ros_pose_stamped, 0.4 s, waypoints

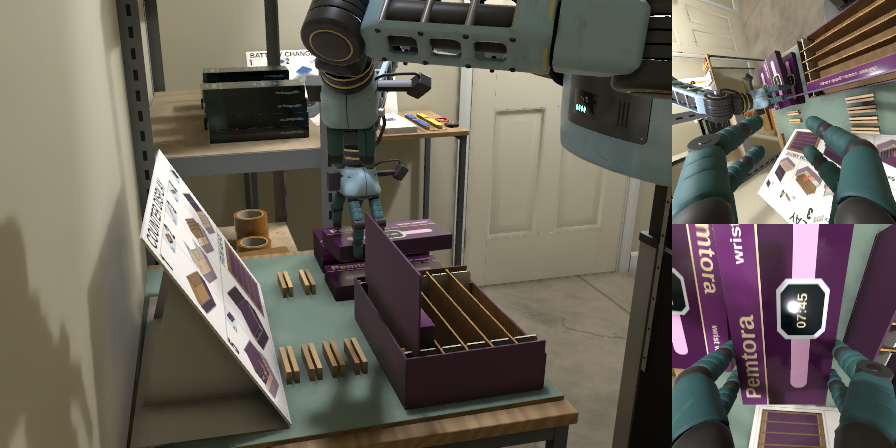R 455 -183 103, 2 2 -100, -9 100 2, 88, tips 19 -52 132, 19 52 132, -19 52 132, -19 -53 132. L 522 63 334, -25 -66 -71, 25 66 -71, 43, tips 19 30 131, 19 -29 131, -19 -29 131, -19 30 131. Base. Camera 749 890 525, -22 -92 -34, -97 24 -2
right_pose: {position: {x: 0.4545, y: -0.1826, z: 0.1027}, orientation: {x: -0.046, y: 0.999, z: 0.011, w: 0.010}}
right_gripper: {position: 0.0885}
right_thumb: {thumb_x: 0.0185, thumb_y: -0.0522, thumb_z: 0.1315}
right_index: {index_x: 0.0186, index_y: 0.0524, index_z: 0.1322}
right_middle: {middle_x: -0.0186, middle_y: 0.0524, middle_z: 0.1322}
right_ring: {ring_x: -0.0186, ring_y: -0.0526, ring_z: 0.1322}
left_pose: {position: {x: 0.5221, y: 0.0629, z: 0.3343}, orientation: {x: -0.167, y: -0.909, z: 0.377, w: 0.068}}
left_gripper: {position: 0.0431}
left_thumb: {thumb_x: 0.0185, thumb_y: 0.0300, thumb_z: 0.1310}
left_index: {index_x: 0.0186, index_y: -0.0293, index_z: 0.1307}
left_middle: {middle_x: -0.0186, middle_y: -0.0295, middle_z: 0.1308}
left_ring: {ring_x: -0.0186, ring_y: 0.0301, ring_z: 0.1312}
base: {forward: 0.0000, left: 0.0000, turn_left: 0.000}

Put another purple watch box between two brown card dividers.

right_pose: {position: {x: 0.4454, y: -0.1587, z: 0.1779}, orientation: {x: -0.374, y: 0.921, z: 0.079, w: 0.077}}
right_gripper: {position: 0.0735}
right_thumb: {thumb_x: 0.0185, thumb_y: -0.0236, thumb_z: 0.1311}
right_index: {index_x: 0.0186, index_y: 0.0087, index_z: 0.1284}
right_middle: {middle_x: -0.0186, middle_y: 0.0090, middle_z: 0.1283}
right_ring: {ring_x: -0.0186, ring_y: -0.0095, ring_z: 0.1284}
left_pose: {position: {x: 0.5222, y: 0.0624, z: 0.3343}, orientation: {x: -0.167, y: -0.909, z: 0.376, w: 0.068}}
left_thumb: {thumb_x: 0.0185, thumb_y: 0.0302, thumb_z: 0.1311}
left_index: {index_x: 0.0186, index_y: -0.0296, index_z: 0.1308}
left_middle: {middle_x: -0.0186, middle_y: -0.0298, middle_z: 0.1308}
left_ring: {ring_x: -0.0186, ring_y: 0.0297, ring_z: 0.1313}
base: {forward: -0.0001, left: 0.0001, turn_left: 0.000}
